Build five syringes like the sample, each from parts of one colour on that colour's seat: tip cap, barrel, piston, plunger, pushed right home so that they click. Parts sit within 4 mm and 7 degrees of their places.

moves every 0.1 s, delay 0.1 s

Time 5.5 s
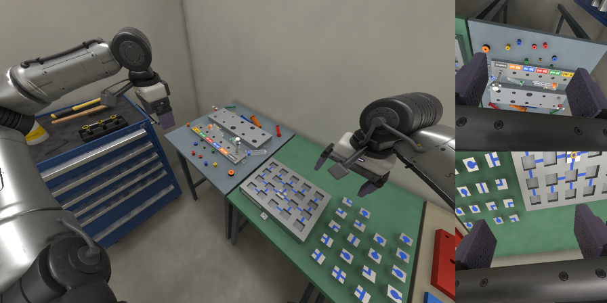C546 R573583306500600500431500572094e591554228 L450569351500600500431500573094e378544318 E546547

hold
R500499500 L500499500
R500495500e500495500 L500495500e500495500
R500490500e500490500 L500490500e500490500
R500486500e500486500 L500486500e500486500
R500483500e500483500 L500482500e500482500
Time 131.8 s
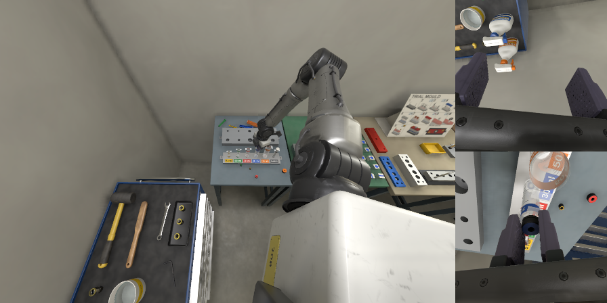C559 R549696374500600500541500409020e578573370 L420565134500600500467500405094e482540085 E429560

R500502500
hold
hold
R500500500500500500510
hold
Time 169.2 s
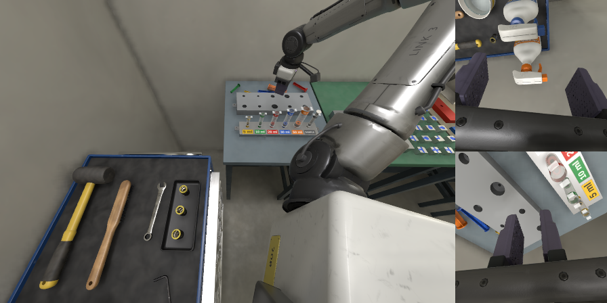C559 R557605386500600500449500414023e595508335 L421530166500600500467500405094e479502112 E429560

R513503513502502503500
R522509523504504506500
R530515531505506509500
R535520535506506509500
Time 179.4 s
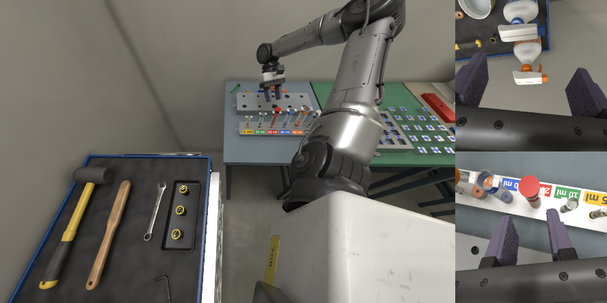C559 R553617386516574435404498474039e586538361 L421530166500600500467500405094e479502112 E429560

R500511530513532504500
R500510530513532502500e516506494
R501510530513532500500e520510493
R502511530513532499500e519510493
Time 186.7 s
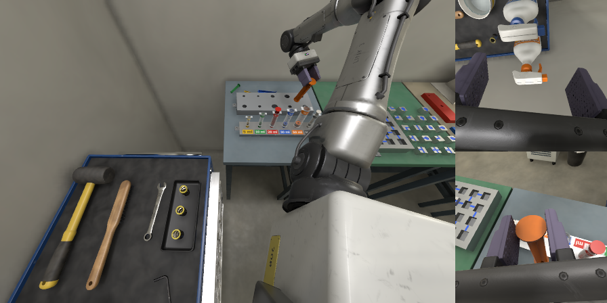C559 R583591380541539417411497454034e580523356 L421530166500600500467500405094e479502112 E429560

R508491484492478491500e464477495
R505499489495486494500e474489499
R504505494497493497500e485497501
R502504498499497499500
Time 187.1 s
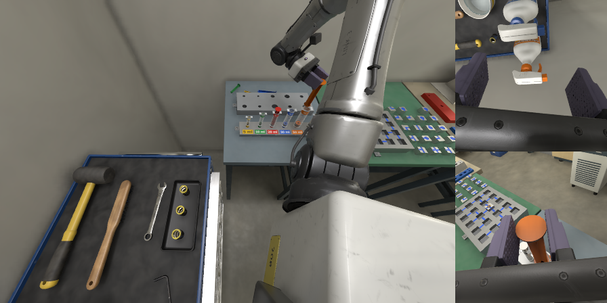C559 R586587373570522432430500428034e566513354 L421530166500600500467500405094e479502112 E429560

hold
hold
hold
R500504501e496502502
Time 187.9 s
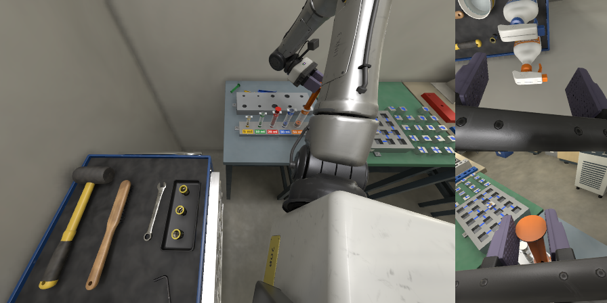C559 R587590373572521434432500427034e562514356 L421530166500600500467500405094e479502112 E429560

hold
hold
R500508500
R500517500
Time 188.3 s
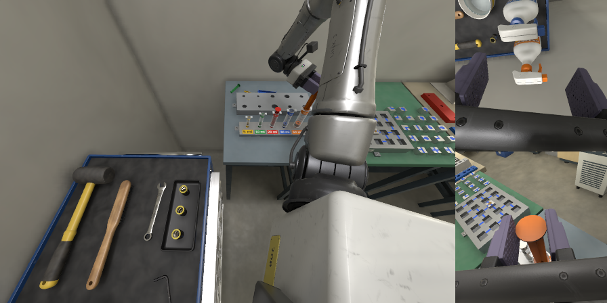C559 R587591373572521434432500427034e561515356 L421530166500600500467500405094e479502112 E429560

R500526500
R500532500
R500533500
R500530500
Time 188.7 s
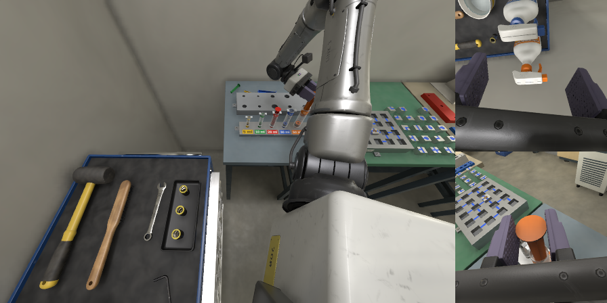C559 R587602373572521433432500427034e562523361 L421530166500600500467500405094e479502112 E429560

R500521500
R500512500
R500505500
hold
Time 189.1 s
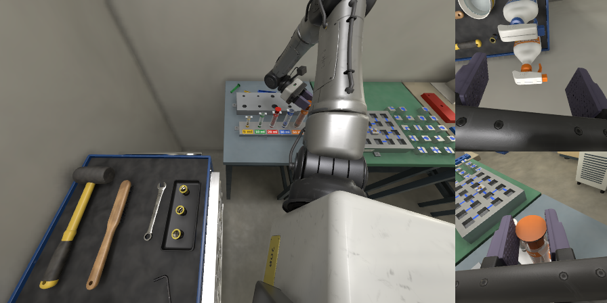C559 R587611373572521434432500427034e564530365 L421530166500600500467500405094e479502112 E429560

hold
R500500500500500500510
R500500500500500500509
hold
hold
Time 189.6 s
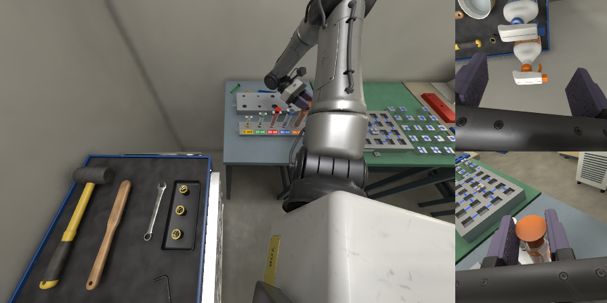C559 R587611373572521434432500427036e564530365 L421530166500600500467500405094e479502112 E429560

hold
hold
R499499501
R495498505
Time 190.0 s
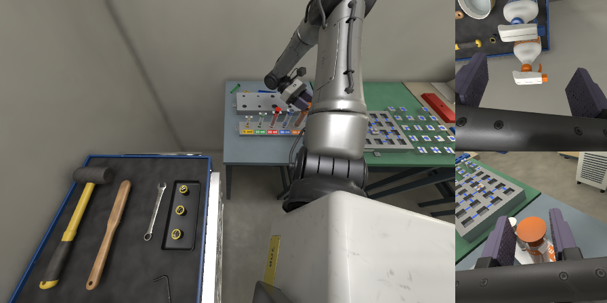C559 R587611373572521434432500427043e564530365 L421530166500600500467500405094e479502112 E429560

R490497510
R488496512501500501500e495501501
R489497515503499502492
R492502521507496508500
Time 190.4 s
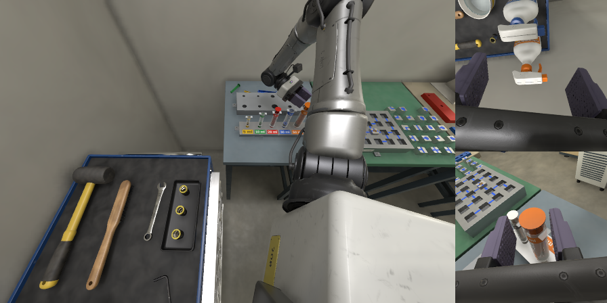C559 R583610377572522434432500427043e563531365 L421530166500600500467500405094e479502112 E429560

R496510528512493515500
R496516535516492520500
R495520539518491523500
R495522542518490524500
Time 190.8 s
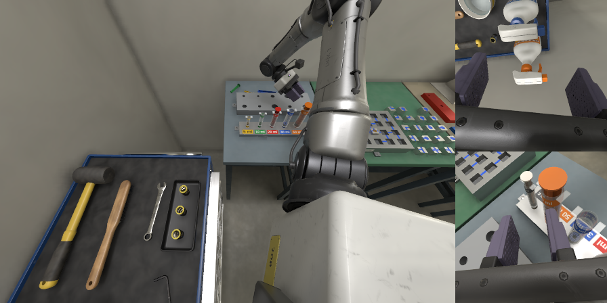C559 R580615390569550448440500420035e566530364 L421530166500600500467500405094e479502112 E429560

R494522542517490525500
R493522542516490526500
R492522542515490527500e520509498
R492521542514490527500e520513499
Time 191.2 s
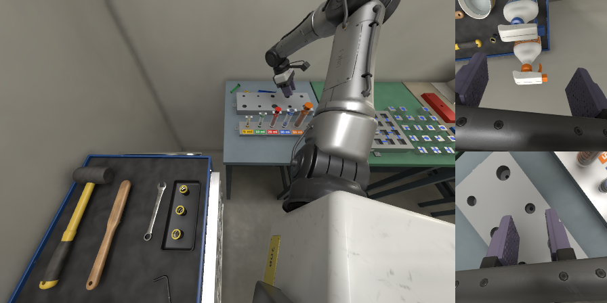C559 R577624408549583473452500412035e574531363 L421530166500600500467500405094e479502112 E429560

R491520541513490528500e522517499
R491520541512490529500
R491520541511490529500
R491520539510490528500
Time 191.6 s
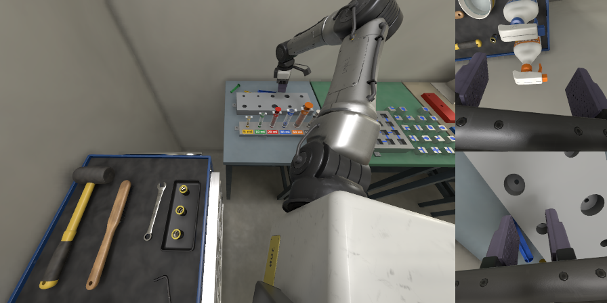C559 R574633426512599494465499406035e583539363 L421530166500600500467500405094e479502112 E429560

R491519535509491526500
R493516526506493519500
R495512516504496512500
R497507508502498506500
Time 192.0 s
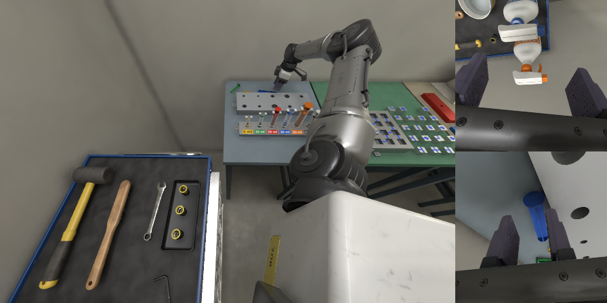C559 R570640439480598504477500403035e588555365 L421530166500600500467500405094e479502112 E429560

R499503502
hold
hold
R500505500
R500510500
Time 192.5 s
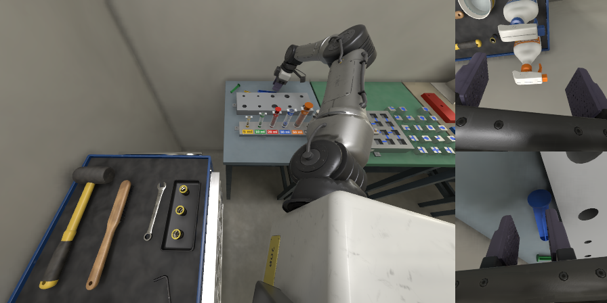C559 R570641440477597505478500402035e587558366 L421530166500600500467500405094e479502112 E429560

R500511500
R500508499
R500504500
hold
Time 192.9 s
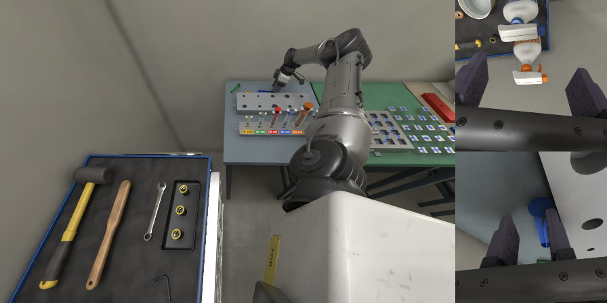C559 R570644441477597505478500402035e587560366 L421530166500600500467500405094e479502112 E429560

R500503502
R501503504
R501503506
R501503507
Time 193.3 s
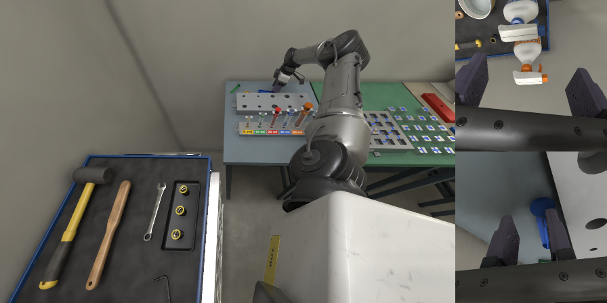C559 R571644442477597505478500403035e586562367 L421530166500600500467500405094e479502112 E429560

R501503507
R500503506
hold
R499503500
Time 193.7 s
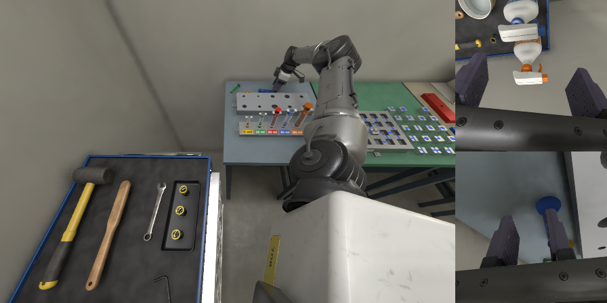C559 R571644445477597505478500403035e583565368 L421530166500600500467500405094e479502112 E429560

R500499499
R500494498
R499489495
R499487493
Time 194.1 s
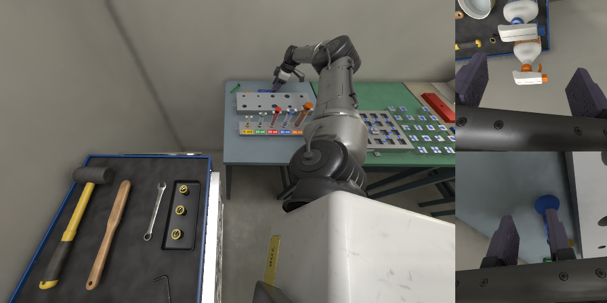C559 R571643445477597505478500402035e584565368 L421530166500600500467500405094e479502112 E429560

R499494494
R499501496
R499503497
hold
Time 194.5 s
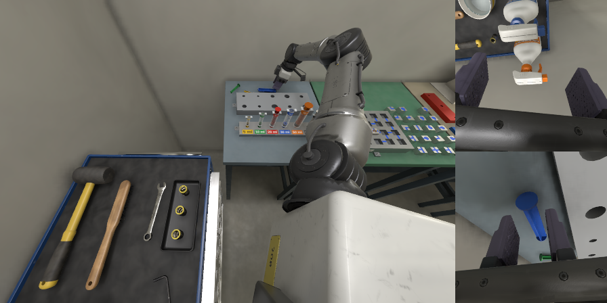C559 R571641442477597505478500402035e586560366 L421530166500600500467500405094e479502112 E429560

hold
hold
R502502502500498503503
R504504504501495505500
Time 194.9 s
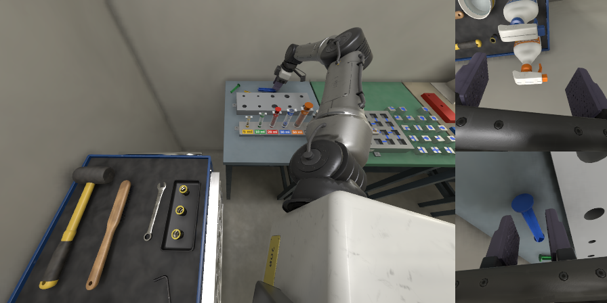C559 R571641442477597505478500402035e587560366 L421530166500600500467500405094e479502112 E429560

R505508504501494504500
R504512503501495503500e497517504
R501515502500497502500e496517502
R499517500e494513504
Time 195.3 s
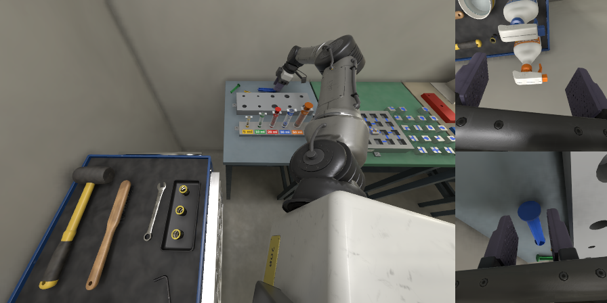C559 R573644444471595505485500401038e585566367 L421530166500600500467500405094e479502112 E429560

R500514500e493508502
R500508500500500500484e496504501
R501504500e498502500
Re500501500
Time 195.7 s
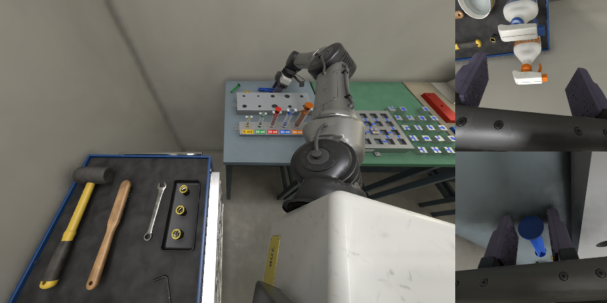C559 R572650444469595504486500401038e583570368 L421530166500600500467500405094e479502112 E429560

hold
hold
hold
R500498500500500500493
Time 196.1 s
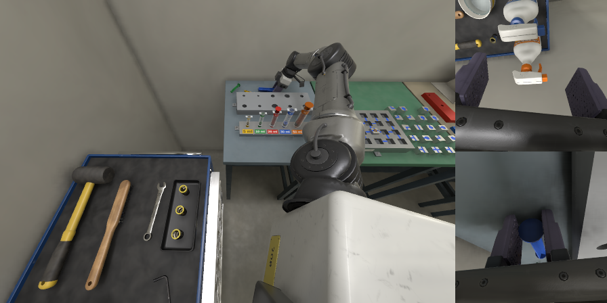C559 R573650444470595504486500401027e583570368 L421529166500600500467500405094e479502112 E429560

R500492500500500500504
R500484499
R501477495500501496500
R501471488499503492500
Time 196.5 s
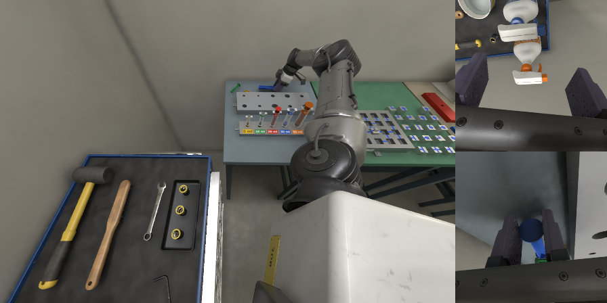C559 R573645443470595504486500401027e585568368 L421529166500600500467500405094e479502112 E429560

R501466477497505486500
R501465468495507481500e517454484
R501465461494508476500
R501467457493509474500
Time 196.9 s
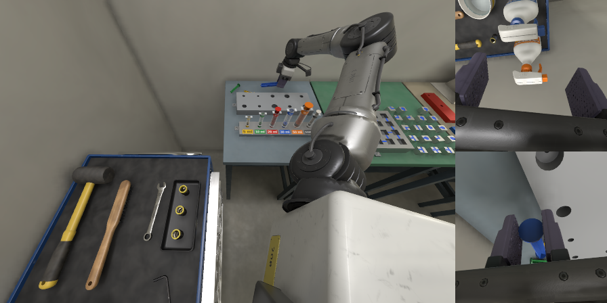C559 R573631432494600501478500403027e593551362 L421530166500600500467500405094e479503112 E429560

R501469455492510473500
R501468454490510473500
R501467452489510473500
R501467452488510473500
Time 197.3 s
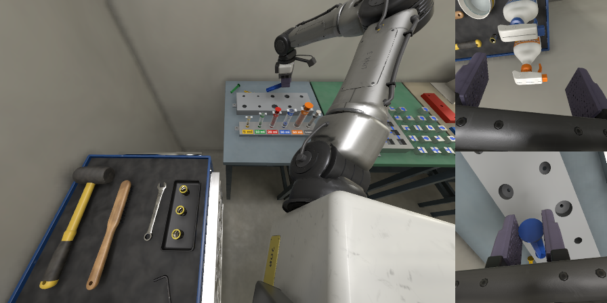C559 R573617413533594488464501407027e590532357 L421530166500600500467500405094e479502112 E429560

R501467452487510473500
R500467452485511474500e475478497
R500466452484511475500e474480497
R499466453484511475500
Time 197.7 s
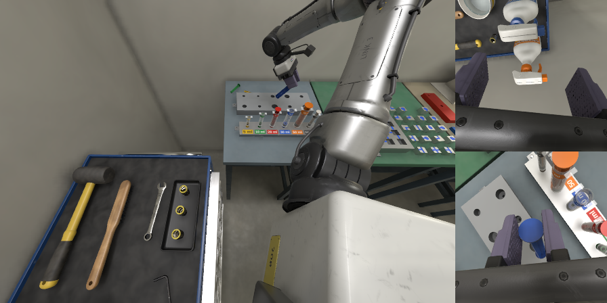C559 R573602393562570466452501413027e581520354 L421530166500600500467500405094e479502112 E429560

R499470455484510477500e474485498
R498478460485510480500e468485499
R498490472489507487500e474493502
R499500485494504493500
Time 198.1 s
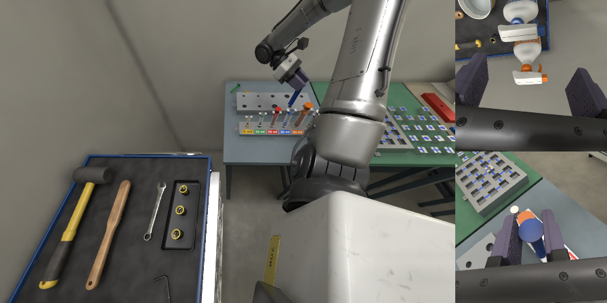C559 R572591375574539446441501419027e569513353 L421530166500600500467500405094e479502112 E429560

R501503493497503497500
hold
hold
hold
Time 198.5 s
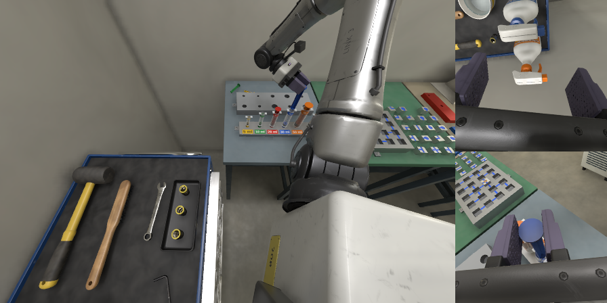C559 R572591372574534442439500421027e566513354 L421530166500600500467500405094e479502112 E429560

hold
R501505500
R501508500
R500509500
R500507500
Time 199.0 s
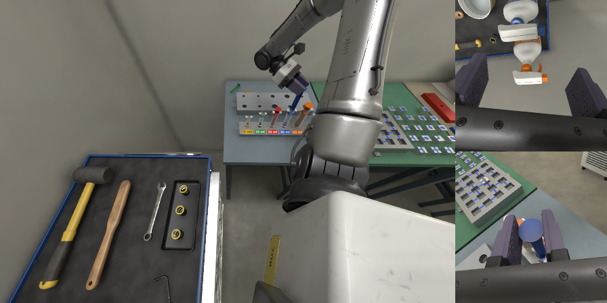C559 R573593372574534442438500421027e566514355 L421530166500600500467500405094e479502112 E429560

R500504500
hold
hold
R500507500
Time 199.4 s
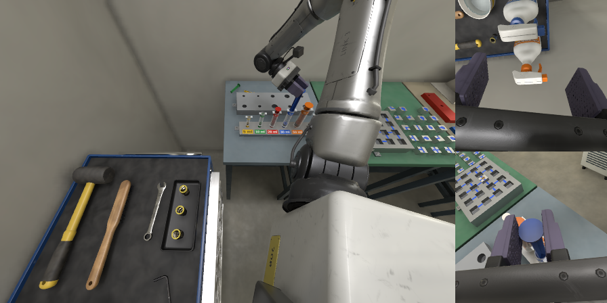C559 R573595372574534442439500421027e566516356 L421530166500600500467500405094e479502112 E429560

R500516500
R500525500
R500530500
R500530500
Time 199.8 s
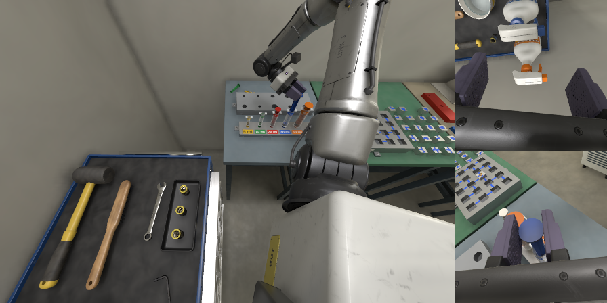C559 R573601372574534442438500421027e566520359 L421530166500600500467500405094e479502112 E429560

R500527500
R500520500
R500511500
R500505501
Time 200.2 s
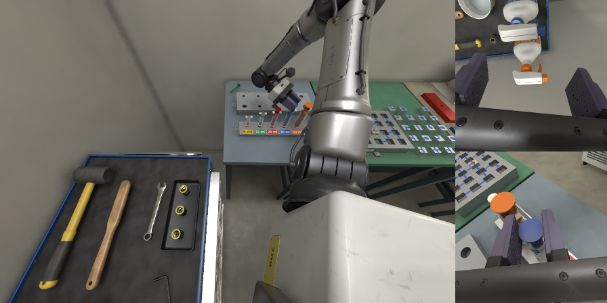C559 R573613372574534442438500421027e567529364 L421530166500600500467500405094e479502112 E429560

hold
hold
hold
R500499500500500500510
hold
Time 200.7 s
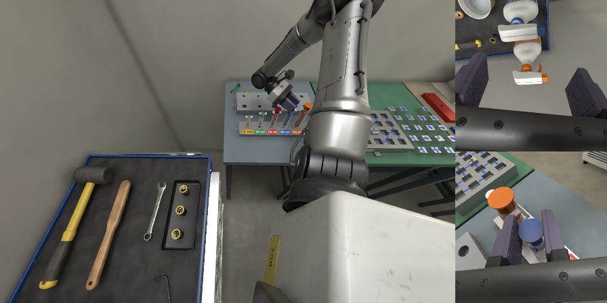C559 R573614373574534442438500421027e567530364 L421530166500600500467500405094e479502112 E429560

hold
hold
hold
hold
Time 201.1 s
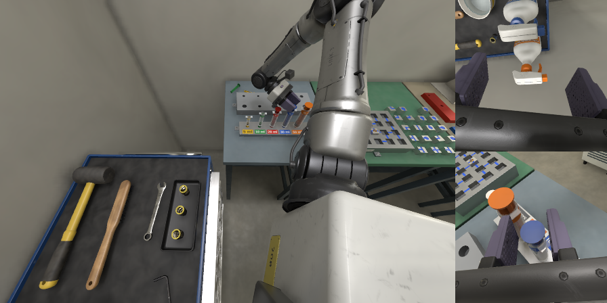C559 R573614373574534442438500421037e567530364 L421530166500600500467500405094e479502112 E429560

R496499502
R491496507
R487494511500500501500
R487494513501500502500e496500501
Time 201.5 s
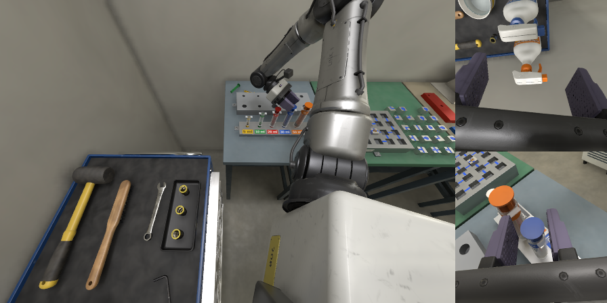C559 R571613374574534442439500421037e567530364 L421530166500600500467500405094e479502112 E429560

R486500520504499508490e499501501
R485509531508499517500
R483517540511499525500
R481522546512499529500
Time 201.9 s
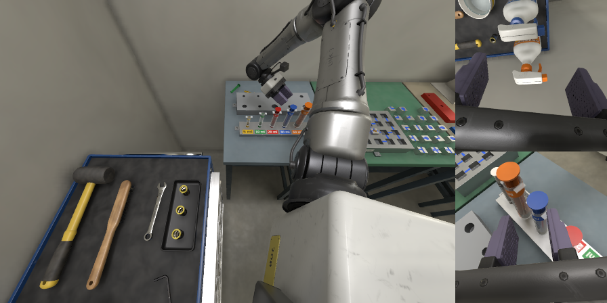C559 R565614383569547445439497421037e567532365 L421530166500600500467500405094e479502112 E429560

R478524549513500530500
R477524550513501530500
R477524550513502531500
R476523550513503531500
